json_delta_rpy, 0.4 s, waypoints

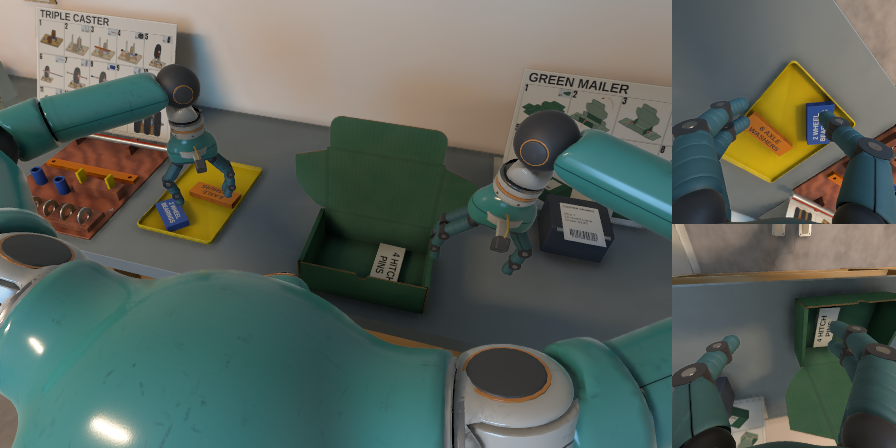R 374 -221 1030, 8 15 -99, -4 99 15, 100, tips 0 -59 145, 12 58 147, -12 58 146. L 464 309 958, 1 0 -100, -62 78 0, 78, tips 0 48 146, 12 -47 147, -12 -47 147. Base. Camera -156 -138 1551, 71 19 -68, 27 -96 2

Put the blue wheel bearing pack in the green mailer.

{"right": {"position": {"x": -0.1, "y": 0.0, "z": -0.1}, "rotation": {"roll": -0.1, "pitch": 0.0, "yaw": 0.0}, "grip": 0.79, "thumb": {"thumb_x": 0.0, "thumb_y": -0.6, "thumb_z": -0.3}, "index": {"index_x": 0.0, "index_y": -0.1, "index_z": -0.1}, "middle": {"middle_x": 0.0, "middle_y": -0.3, "middle_z": 0.1}}, "left": {"position": {"x": 7.1, "y": 91.7, "z": -6.8}, "rotation": {"roll": 0.2, "pitch": 0.0, "yaw": 8.7}, "thumb": {"thumb_x": 0.0, "thumb_y": 0.2, "thumb_z": 0.0}, "index": {"index_x": 0.0, "index_y": 0.4, "index_z": -0.1}, "middle": {"middle_x": 0.0, "middle_y": 0.0, "middle_z": -0.1}}, "base": {"forward": -0.1, "left": 0.0, "turn_left": 0.0}}
